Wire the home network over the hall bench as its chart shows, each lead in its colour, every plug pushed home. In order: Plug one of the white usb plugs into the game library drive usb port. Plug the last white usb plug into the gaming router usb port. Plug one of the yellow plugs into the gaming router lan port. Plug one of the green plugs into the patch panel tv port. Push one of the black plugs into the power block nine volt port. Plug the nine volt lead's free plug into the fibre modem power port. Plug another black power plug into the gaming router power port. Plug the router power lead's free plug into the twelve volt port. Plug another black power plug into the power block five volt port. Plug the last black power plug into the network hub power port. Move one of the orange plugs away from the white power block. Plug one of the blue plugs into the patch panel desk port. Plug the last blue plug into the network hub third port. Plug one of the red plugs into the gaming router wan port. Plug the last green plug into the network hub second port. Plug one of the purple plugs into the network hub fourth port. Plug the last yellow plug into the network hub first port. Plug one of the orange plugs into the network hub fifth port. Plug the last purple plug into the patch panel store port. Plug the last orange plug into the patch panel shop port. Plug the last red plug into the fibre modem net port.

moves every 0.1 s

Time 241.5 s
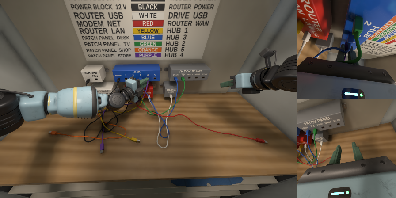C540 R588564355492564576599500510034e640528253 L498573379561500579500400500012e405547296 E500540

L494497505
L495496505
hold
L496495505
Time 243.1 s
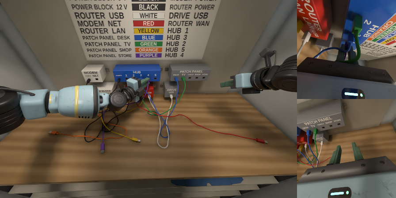C540 R589564355492564576599500510034e641528253 L499573379560501580500400501012e407545297 E500540

L506500503
L506501502
L506502502
L505504502
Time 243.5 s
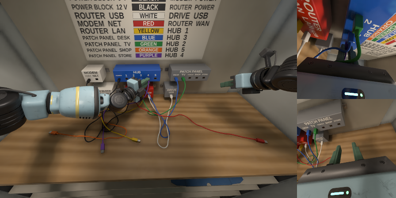C540 R589564355492564576599500510034e641528253 L499573379559499581500400499012e407546297 E500540

L505505502
L504505502
L503506502
hold
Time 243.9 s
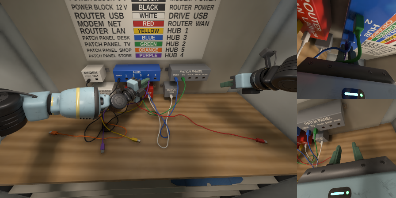C540 R589564355492564576599500510034e641528253 L499573380560498580499400498012e407547297 E500540

L502504502498501502500
L501503502498501503500
L500502503
L499501503499501502500
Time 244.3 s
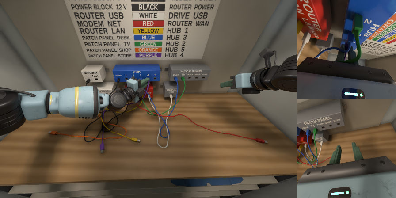C540 R588564355492564576599500510034e641528253 L499573379560500580502400499012e406546297 E500540

hold
L499500503499500501500
hold
L498500503
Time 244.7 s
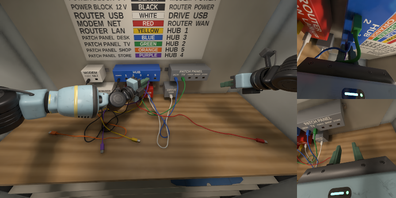C540 R588564355492564576599500510034e640528253 L499573379561501579503400500012e406545297 E500540

L498501503
L497501504
L496500504
L495500504
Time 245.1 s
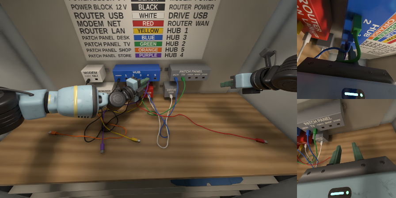C540 R588564355492564576599500510034e640528253 L499573379561501579503400500012e406545297 E500540

hold
L494500504
L492499504
L492498505
L491498505
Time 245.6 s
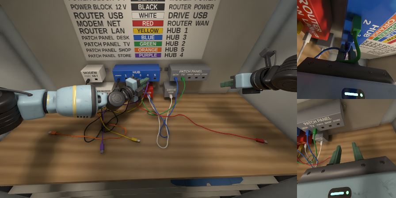C540 R588565355492564576599500510034e640528253 L498573379562502579503400500012e405545296 E500540

L490497505
L490496505
L492496505
L494497506501497499500
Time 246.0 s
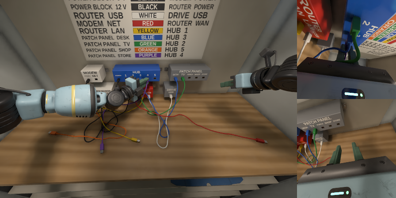C540 R588565355492564576599500510034e640528253 L498573379562503578503400501012e404545296 E500540

L496498506501497498500
L497498506501498497500
L498499505
L498500505
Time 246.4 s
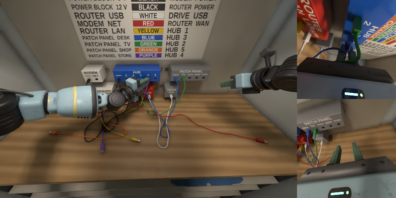C540 R588564355492564576599500510034e640528253 L498573379561501579501400500012e405547297 E500540

L499500505
hold
L500500504500499501500
L499500504
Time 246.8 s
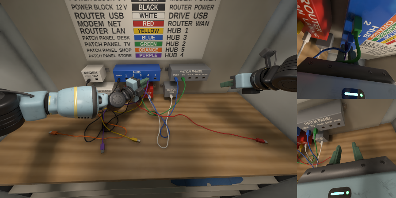C540 R589564355492564576599500510034e641528253 L499573379561500579501400500012e406546297 E500540

L499498504
hold
hold
L500496504
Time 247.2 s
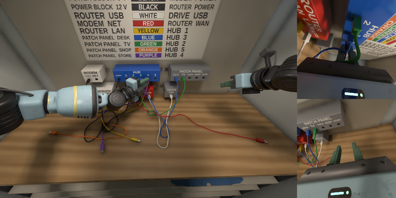C540 R588564355492564576599500510034e641528253 L498573379561501580501400500012e406546297 E500540

L500495504
L501495504
L501494503
L502492503
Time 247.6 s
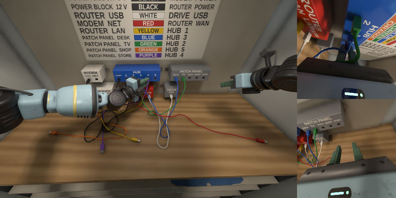C540 R588564355492564576599500510034e641528253 L499572379560502580501400501012e406545297 E500540

L503492503
L504491504
L504491503
L504492503
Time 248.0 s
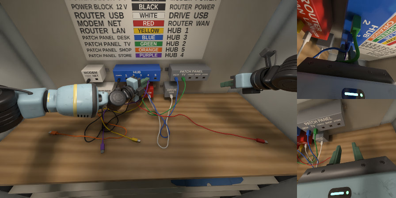C540 R589564355492564576599500510034e641528253 L499572379560503580502400502012e406544297 E500540

L503494503
L502496503
L501497503
L500498503
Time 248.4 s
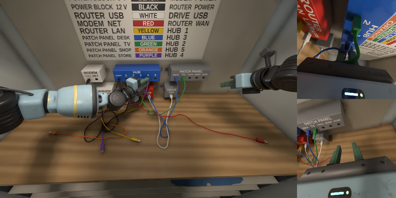C540 R589564355492564576599500510034e641528253 L499572379560502580502400501012e406545297 E500540

L500499503
L499500503
hold
L499501503
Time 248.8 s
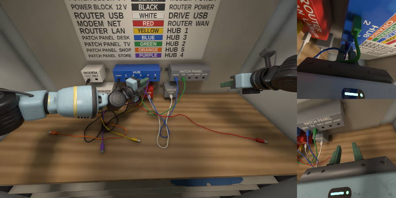C540 R588564355492564576599500510034e640528253 L498573379561501580501400500012e406546297 E500540

L499500503500500501500
L500500503
L501500504
hold
L502500503
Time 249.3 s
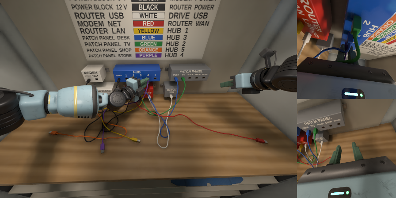C540 R589564355492564576599500510034e641528253 L499573379560501580502400500012e406546297 E500540

L503501503
L504501504
L505501503
L506502503
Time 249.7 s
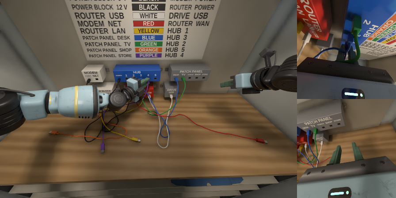C540 R589564355492564576599500510034e641528253 L499573380560501580502400500012e407546297 E500540

L507503503
L507504503
L508504502
L507505502
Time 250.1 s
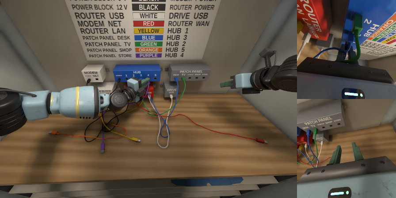C540 R589564355492564576599500510034e641528253 L500573380559500580502400499012e407547297 E500540

L506504502
L504503502499502501500
L503502502499501502500
L502501502498501502500
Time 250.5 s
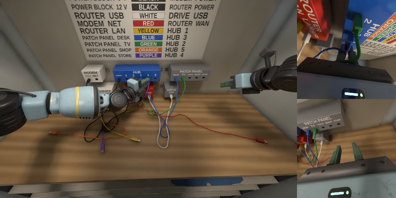C540 R589564355492564576599500510034e641528253 L499573380560500580502400498012e407546297 E500540

L501501502499501502500
L500500502
L499500502
L499500503
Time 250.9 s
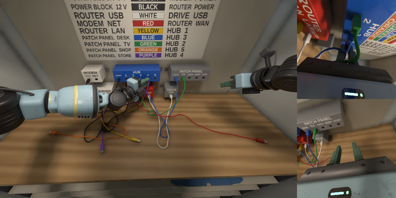C540 R588564355492564576599500510034e640528253 L499573379560502580504400499012e406545297 E500540

hold
hold
L499501503
L499503503
hold
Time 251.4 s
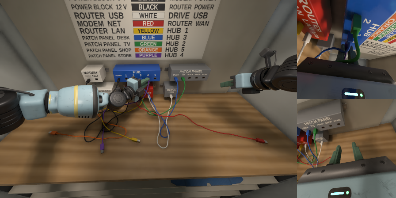C540 R588564355492564576599500510034e640528253 L499573379561502580504400499012e406546297 E500540

L498503504
L498505504
L497506504
L497507504
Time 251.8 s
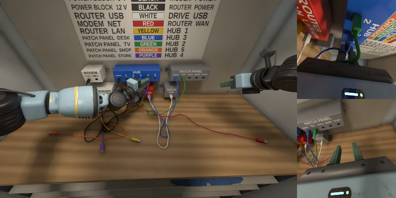C540 R588564355492564576599500510034e640528253 L499573380561501579504400498012e406547297 E500540

L496508504
L495509504
L494510504
L494509504
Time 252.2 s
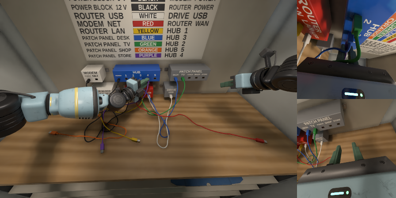C540 R588565356492564576599500510034e640528253 L499573380561499579503400497012e406548297 E500540

L495508504
L495507505
hold
hold
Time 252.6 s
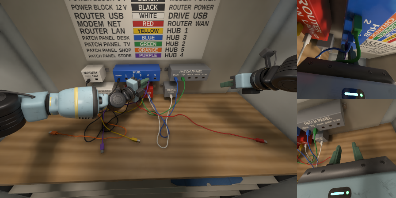C540 R588564355492564576599500510034e640529253 L499573380561500579503400497012e406548297 E500540

L495507505497498501500
L496507506496495499500
L496506507495493498500
L496506508495492498500
